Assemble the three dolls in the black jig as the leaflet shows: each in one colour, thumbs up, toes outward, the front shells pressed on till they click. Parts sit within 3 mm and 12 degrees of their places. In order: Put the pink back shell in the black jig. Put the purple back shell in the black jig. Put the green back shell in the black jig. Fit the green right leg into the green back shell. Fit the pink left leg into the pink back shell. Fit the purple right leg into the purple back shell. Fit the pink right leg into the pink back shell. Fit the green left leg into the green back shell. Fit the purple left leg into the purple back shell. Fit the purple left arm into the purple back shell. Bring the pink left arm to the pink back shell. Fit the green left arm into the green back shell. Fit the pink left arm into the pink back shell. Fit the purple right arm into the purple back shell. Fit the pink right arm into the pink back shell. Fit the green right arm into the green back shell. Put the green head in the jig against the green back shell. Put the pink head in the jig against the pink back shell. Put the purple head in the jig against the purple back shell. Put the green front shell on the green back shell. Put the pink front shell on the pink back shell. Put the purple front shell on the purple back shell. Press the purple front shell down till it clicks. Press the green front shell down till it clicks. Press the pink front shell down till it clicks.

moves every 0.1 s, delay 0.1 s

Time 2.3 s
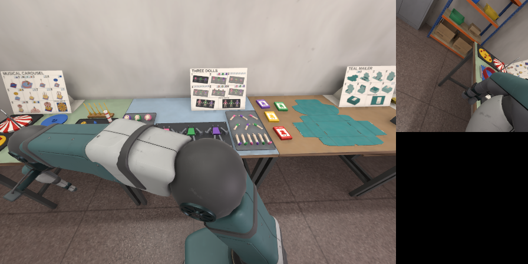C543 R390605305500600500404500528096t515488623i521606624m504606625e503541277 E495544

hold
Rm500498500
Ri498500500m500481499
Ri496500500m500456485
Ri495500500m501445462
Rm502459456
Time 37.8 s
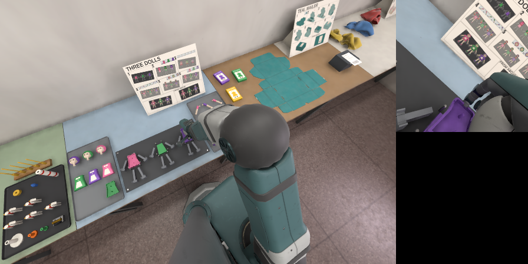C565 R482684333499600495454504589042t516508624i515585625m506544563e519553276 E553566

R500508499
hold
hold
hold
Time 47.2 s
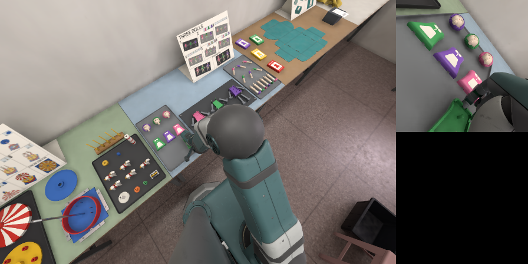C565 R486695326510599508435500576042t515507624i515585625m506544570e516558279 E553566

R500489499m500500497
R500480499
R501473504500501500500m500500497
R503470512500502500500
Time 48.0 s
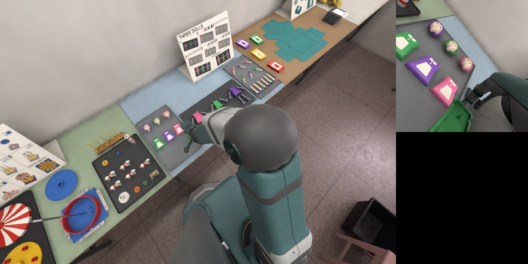C565 R489679336511599508439500580042t516507624i515585625m506544564e524549274 E553566

R516486539500505499500
R513489529501504499500
R509494517
R505497507501501500500
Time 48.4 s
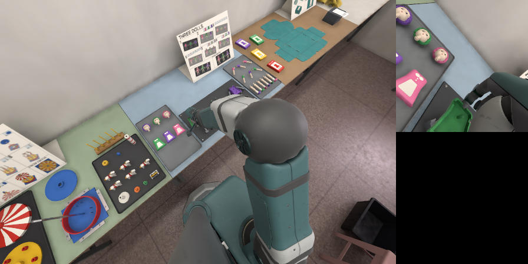C565 R494674350512599508445500583043t516507624i515585625m506545563e527550277 E553566

hold
hold
hold
B503500501
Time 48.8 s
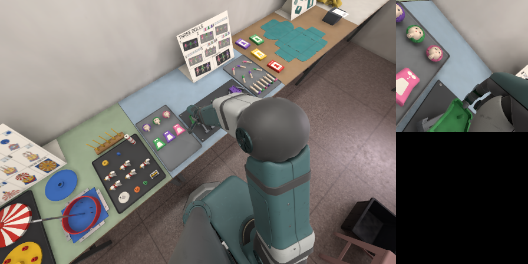C565 R495673351512599508445500584043t516507624i515585625m506545563e527550277 E553566

R500500500 B511500503
B523500506
B536500509
B548500511
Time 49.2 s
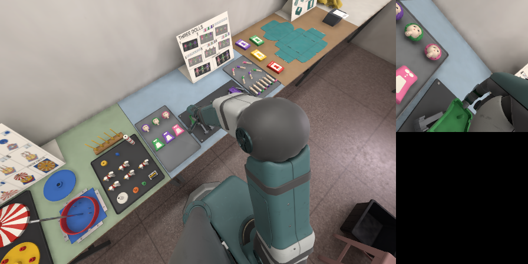C565 R495673352512599508445500584043t516507624i515585625m506545563e529550278 E553566

B557501514
B564501516
B568501516
B569501515
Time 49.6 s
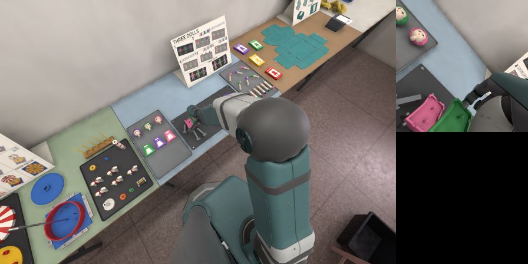C565 R495673351512599508445500584043t516507624i515585625m506545563e530550279 E553566

B568501517
B564501515
B557501513
B548501511
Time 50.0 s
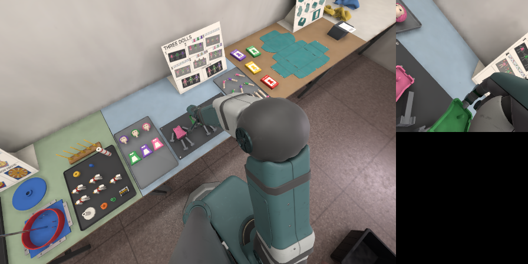C565 R495673351512599508445500584043t516507624i515585625m506545563e527550277 E553566

B538500509
B526500505
B512500503
hold
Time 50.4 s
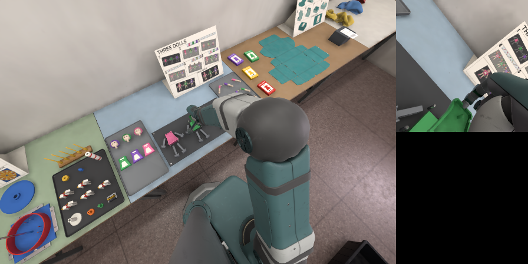C565 R494674351512599508445500584043t516507624i515585625m506545563e527550276 E553566

hold
hold
hold
hold
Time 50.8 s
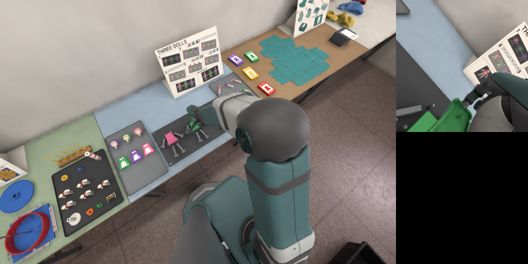C565 R495673351512599508445500584043t516507624i515585625m506545563e527550277 E553566

hold
R498508500
R495517500500500501500
R494526500
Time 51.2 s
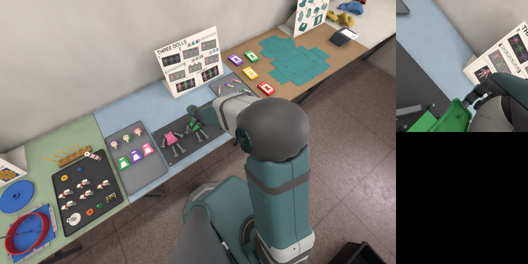C565 R494675351512599508445500583043t516507624i515585625m506545563e526552279 E553566

R495528500500501501500
R498524500
R499516500
R500508499
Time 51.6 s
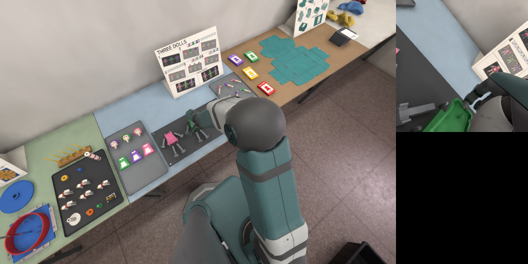C565 R493686351511599508446500584043t516507624i515585625m506545563e524558283 E553566

hold
hold
R500499500500500500500
R500500500
R500502500
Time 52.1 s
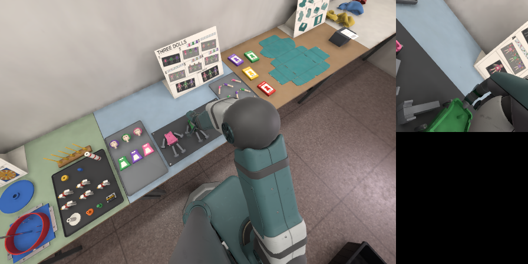C565 R493687351511599508446499584043t516507624i515585625m506545563e524559284 E553566

R500504500
R500507501
R501509501
R501507500
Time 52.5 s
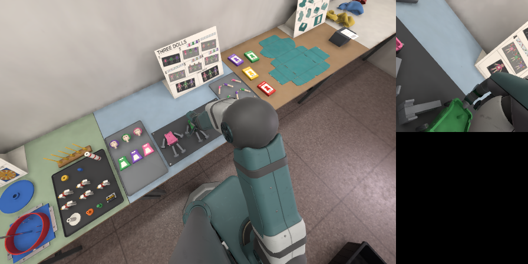C565 R493689352511599508446500584043t516507624i515585625m506545563e523561285 E553566

R500504500
R500502500
R500501500t502514500i500486499
hold
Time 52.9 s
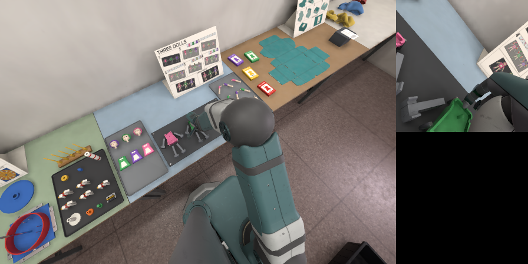C565 R493691352511599508446499584043t516507624i515584625m506545563e523561286 E553566

hold
Rt500507500i501493500
Rt499500500i501500500
Rt500498500i501502500
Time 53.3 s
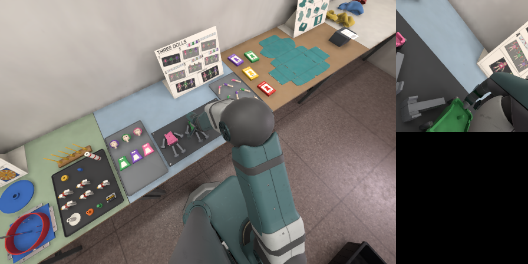C565 R493691352511599508446499584043t516506624i515585625m506545563e523561286 E553566

Rt499496500i500504500
Rt500495500i500507500m500499503
Rt499496500m500500506
Rt499499500i500503500m500500506
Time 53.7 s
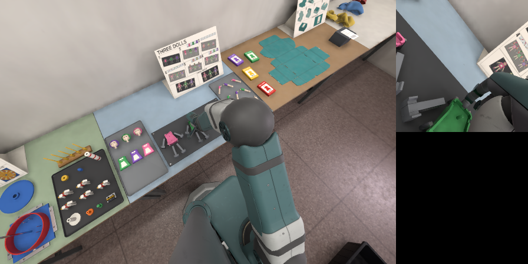C565 R493691352511599508446499584051t516502624i515591625m506544565e523561286 E553566

Rm500500506
R500498500t500501500m500499505
R500494500m500499504
R500487500
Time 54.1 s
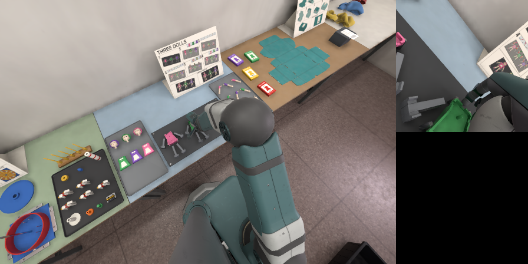C565 R493690352511599508446499584051t515501624i515592625m506543572e523561285 E553566

R500477499
R500472500m500500501
R500475500
R501483500
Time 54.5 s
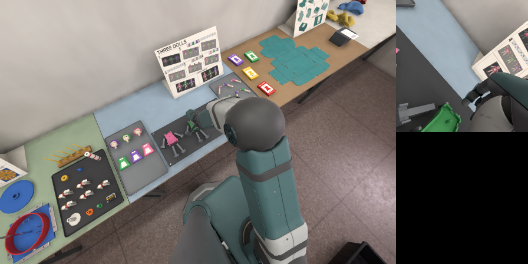C565 R493681352511599508446499584051t515502624i515592625m506543574e525555281 E553566

hold
hold
hold
R506500503499503501500t500505500i500494500
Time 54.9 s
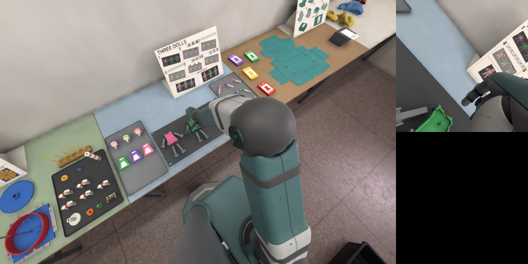C565 R493678352511599508446499584051t515502624i515592625m506543574e526553279 E553566

R514500506499507503500t500511500i500488500
R526499510500513506500t500511500i500488500
R536499513500518508500t500511500i500488500
R548499516500523511500t500510500i500488500
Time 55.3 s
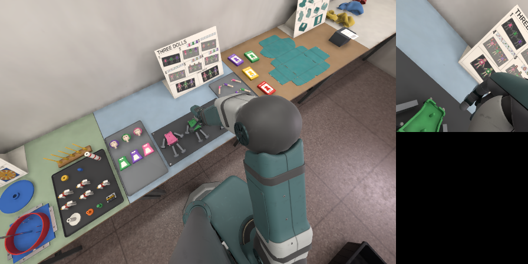C565 R502678355505600506460497592033t515513625i515579625m506543574e530553281 E553566

R556500516500527513500t500509500i500488500
R561500514501529514500t500509500i500489500
R563500513502528514500t500510500i500495500
R562500512503527513500t500500499
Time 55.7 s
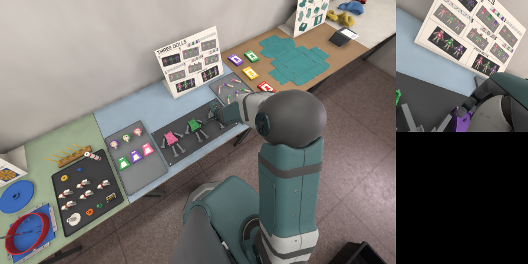C565 R524678361488599508500492600015t515524625i515566626m506543574e541553284 E553566

R560500513503526513500t500504499i501493499m500500499
R557500516503524512500t500501500i500498500m500501500
R554500520504523511500t501507499i501494498m500500499
R551500524504521510500t500503500i500502500m500500501
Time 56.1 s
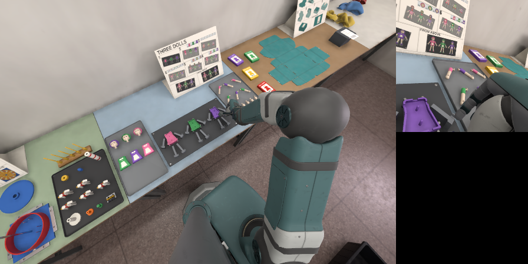C565 R545678369475595518535491593010t515528624i516562625m506544574e551555286 E553566

R550501526504519510500i500498500m499500500
R550500526504518509500t500505499i500495499m500500498
R552501525504518509500t500501500i499500500m500501500
R553501523505518510500t499499501i499504501m500500501
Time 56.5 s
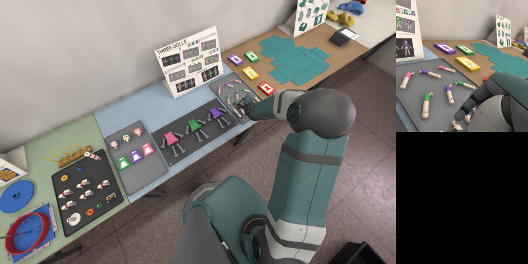C565 R565678380468590531559494580004t516532623i516559624m506544573e560561290 E553566

R554501522505518510500
R556500520506518509500t500499501
R556500517506517509500
R552500514505516508500
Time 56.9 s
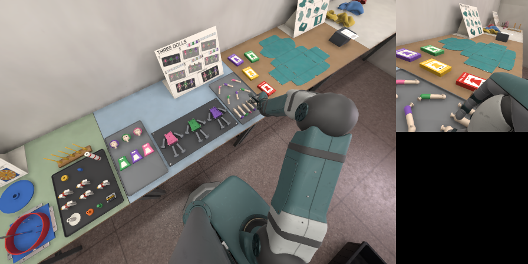C565 R583678388466583544576497565009t515529625i515564626m506544574e567566292 E553566

R545500511505513507500
R534500507504509504500
R523501503503506503500
R512500501
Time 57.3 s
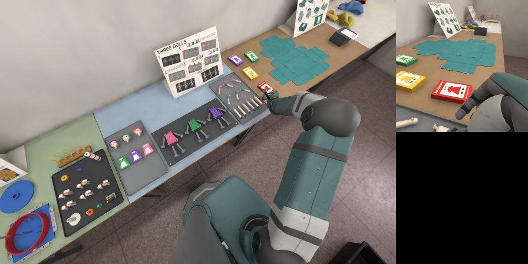C565 R600678393467577554586502550009t515530625i515564626m506544574e575572293 E553566

hold
R502500500500500500500
R501500499
hold
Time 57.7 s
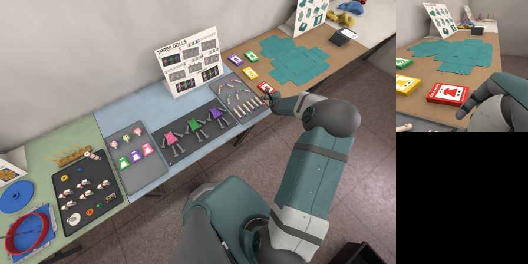C565 R601678393467577555587502549009t515530625i515564626m506544574e575572293 E553566

hold
R497503501497499500500
R494506501493498501500
R489511502488496502500
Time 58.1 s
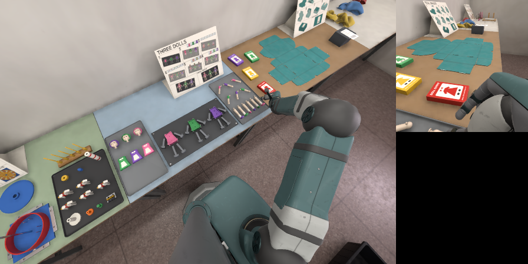C565 R600679393466579551586504550009t515530625i515564626m506544574e575573294 E553566

R486514503485495502500
R487518502486495502500
R491520501490496501500
R496519500494498501500
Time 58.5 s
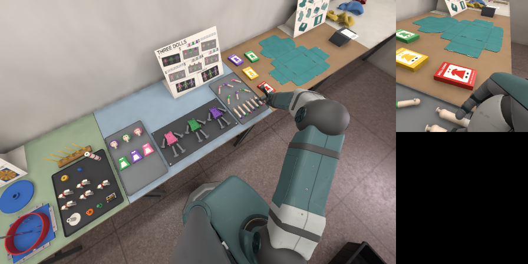C565 R595687393461586534583516554009t515530625i515564626m506544574e574577297 E553566

R499517500
R500513500500500500500
R500510500
R500507500
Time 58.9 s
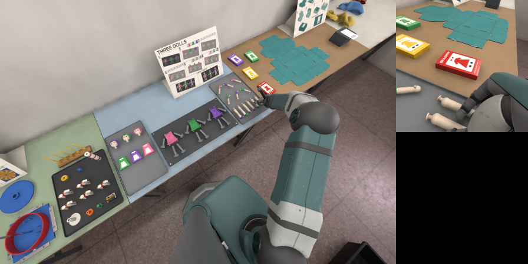C565 R594692393461586532582517554009t515530625i515564626m506544574e574581298 E553566

R499506499
R499505499
R499503499
hold
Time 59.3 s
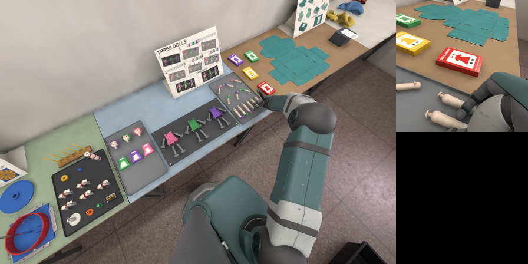C565 R594694393461586532582517554009t515530625i515564626m506544574e574583299 E553566

hold
R500500500
hold
Rt500507500i501494500
hold
R500501500t500507500i501494500
Rt500503499i500497499
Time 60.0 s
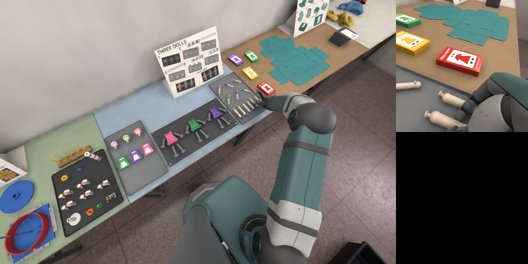C565 R594695393461586532582517554004t515534625i516561626m506544574e574583299 E553566

Rt500507497i501493497m500500498
Rt500508497i501492497m500500497
Rt500509498i501492498m500500497
Rt500509498m500500497
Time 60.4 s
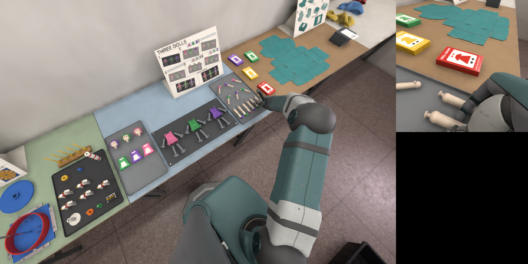C565 R594695393461586532582517554003t515534625i516559625m506544572e574583299 E553566

Rm500500497
hold
Rm500500497
hold
R500500500m500500497
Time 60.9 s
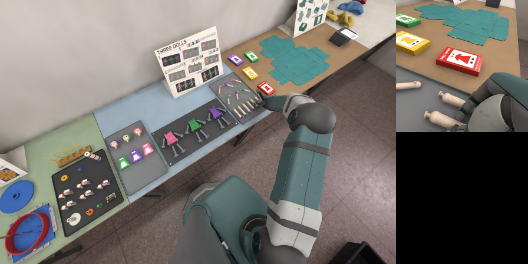C565 R594695393461586532582517554003t515534625i516560626m506544568e574583299 E553566

R500497500
R500492500m500500497
R501480501
R502470503
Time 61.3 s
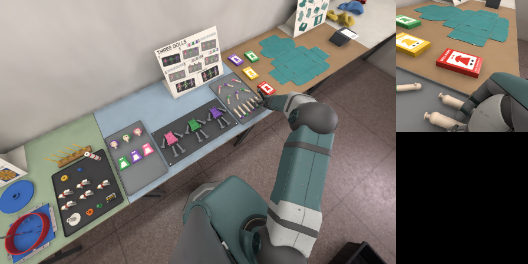C565 R594691393461586532582517554003t515534625i516559626m506544565e574581298 E553566

R507465513
R512466525500501500500
R518470537
R522474542499502501500
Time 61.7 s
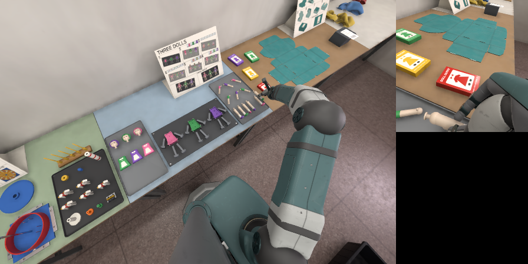C565 R598678402461586532583517553003t515534625i516559626m506544564e574580297 E553566

R520480537
R514486525
R508492513501501500500
hold
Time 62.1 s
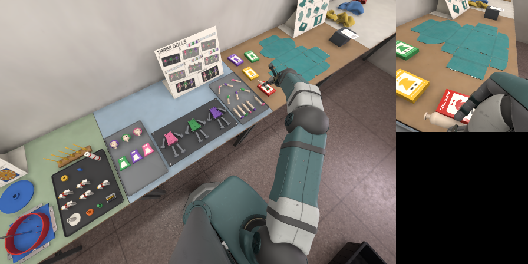C565 R604671414461586532583519552003t515534625i516559626m506544564e576591301 E553566

hold
hold
hold
B493500496
Rt502509497 B481500490
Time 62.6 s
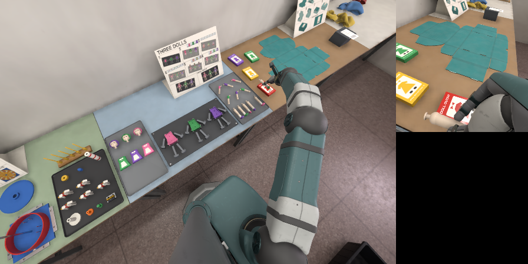C565 R605671414461586532584519552003t515534625i516559626m506544564e576591300 E553566

B465501482
B453501476
R500499498 B444501471
B438502468
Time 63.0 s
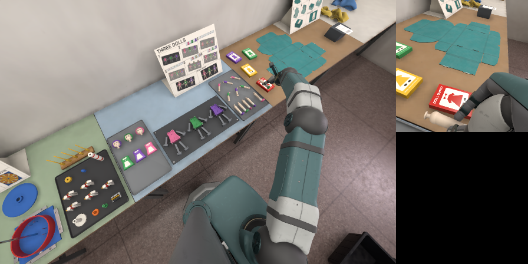C565 R605671414461586532584519552002t515535625i516560626m506544564e574591298 E553566

B435502465
R501499499 B436502467
B441502471
B449501474
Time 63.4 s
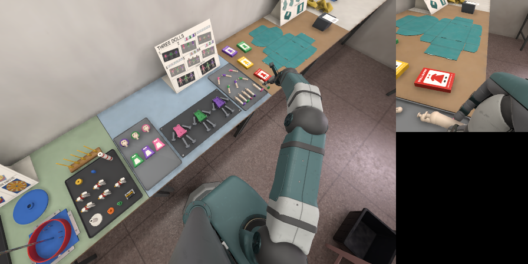C565 R605671414461586533584518552002t515535625i516560626m506544564e575591299 E553566

B461501481
R500501501 B474500487
R500501502 B488500494
B492500500
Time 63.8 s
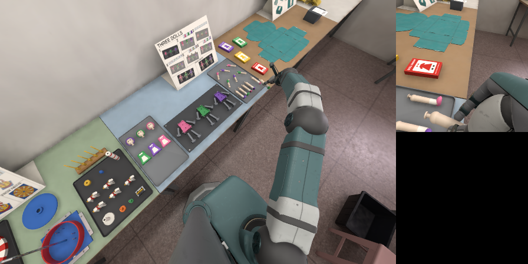C565 R605671414461586533584518552002t515535625i516560626m506544564e576591301 E553566

B485500502
B472500503
B461500505
B451500506
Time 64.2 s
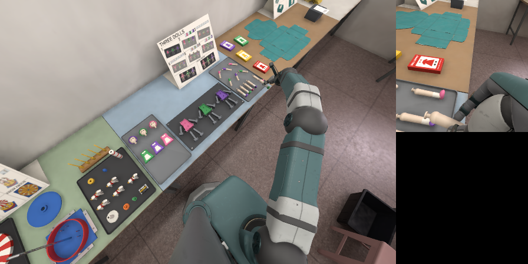C565 R604671414461586532584519552002t515535625i516560626m506544564e574591299 E553566

B443500507
B436500508
B431499509
B429499509
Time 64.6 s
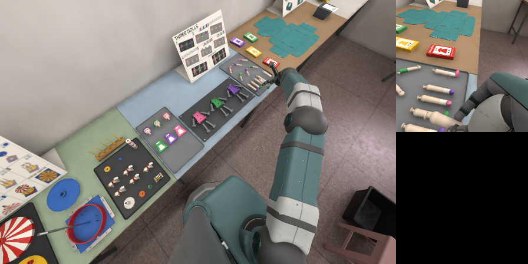C565 R604671414461586532584519552002t515535625i516560626m506544564e573591299 E553566

B429500508
B432500506
B437500508
B442500508
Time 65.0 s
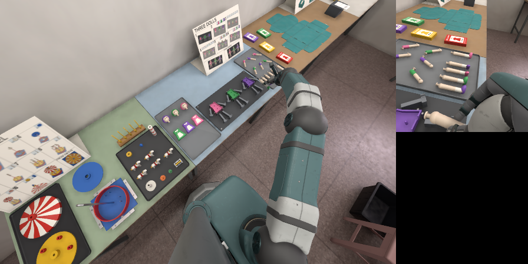C565 R605671414461586533584519552002t515535625i516560626m506544564e573591299 E553566

B451500506
B461500505
B472500504
B484500502
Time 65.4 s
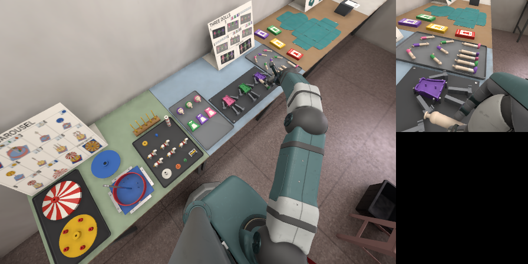C565 R605671414461586533584518552002t515535625i516560626m506544564e577591301 E553566

hold
hold
hold
hold
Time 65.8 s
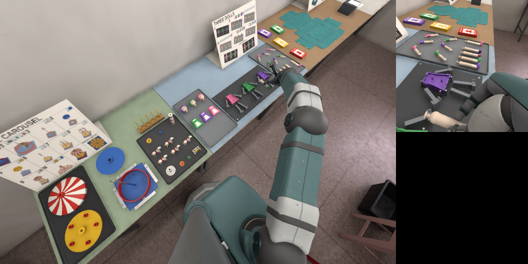C565 R605672414461586533584519552002t515535625i516560626m506544564e576591300 E553566

hold
hold
R494504497499500501500
R486509493498501503500t501507498i501492497
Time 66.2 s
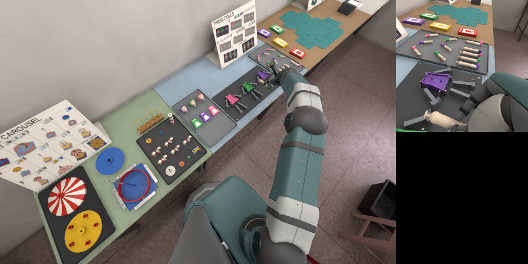C565 R604672414461586532584519552002t515535625i516560626m506544564e576591301 E553566

R478516489497502504500
R476522487496502505500
R482525490
R491524495498501502500
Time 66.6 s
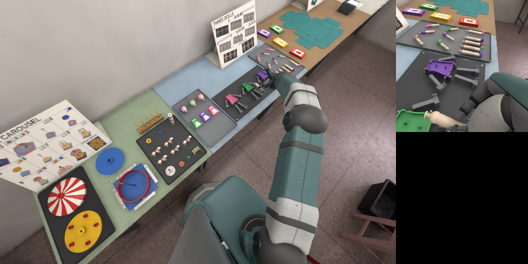C565 R596679409457585530584526549002t515534625i516559625m506544564e573589301 E553566

R497520498
R499514499
R499506500
R500502500
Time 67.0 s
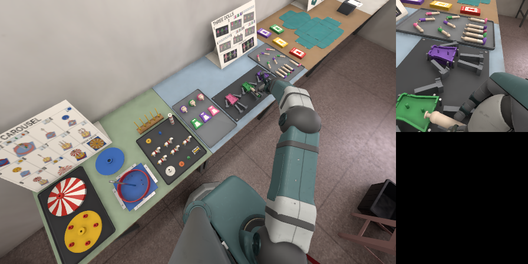C565 R594686408456585529584527548002t515534625i516559625m506544564e573593302 E553566

hold
hold
R500501500500499500500
R500503500499499499500
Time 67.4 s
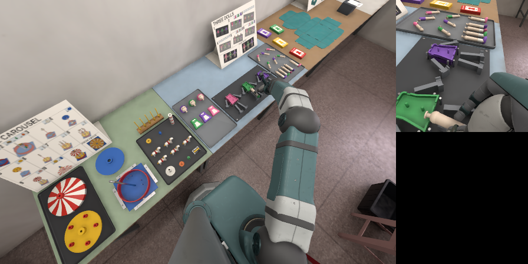C565 R594686409456585529583527548002t515534625i516559625m506544564e573593302 E553566

R500505500
R500505500499499500500
R500504499499499500500
R500503499
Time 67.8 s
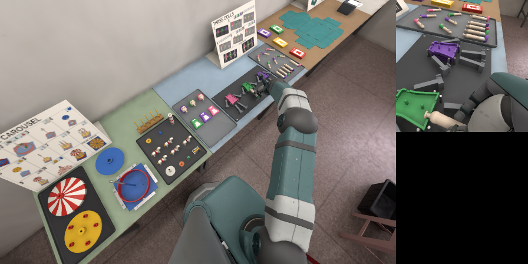C565 R594688409456586527583527549002t515534625i516559625m506544564e573595302 E553566

hold
R501501500
hold
hold
